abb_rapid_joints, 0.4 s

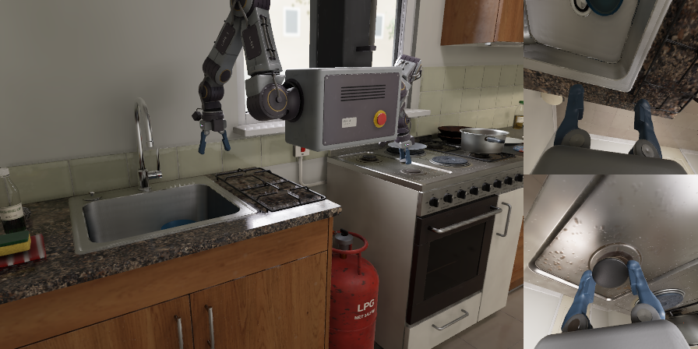R joints 134 56 -21 84 30 -18 -135, 250 -601 220, -9 -23 -97, 90 -44 2, 44. L joints 169 -1 -21 142 -5 -28 -18, 254 295 378, 0 0 -100, 0 -100 0, 72. Torso joints 600. Base. Camera -799 714 616, 84 -47 -28, -49 -87 -2
T_ROB_R: MoveAbsJ [134.3,56.3,-20.6,83.9,29.8,-17.8,-134.8], vmax, fine, tool0;
T_ROB_R: g_MoveTo 44.1;
T_ROB_L: MoveAbsJ [169.1,-0.9,-21.4,141.8,-5.4,-28.3,-18.4], vmax, fine, tool0;
T_ROB_L: g_MoveTo 72.0;
Set_torso [600.2];
Set_base [0.0,0.0,0.0];

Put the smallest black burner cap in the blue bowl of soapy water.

T_ROB_R: MoveAbsJ [141.1,55.4,-14.3,91.1,40.4,-18.9,-113.6], vmax, fine, tool0;
T_ROB_R: g_MoveTo 34.9;
T_ROB_L: MoveAbsJ [169.3,-1.0,-21.4,141.8,-5.4,-28.5,-18.4], vmax, fine, tool0;
Set_base [0.0,-0.2,0.0];
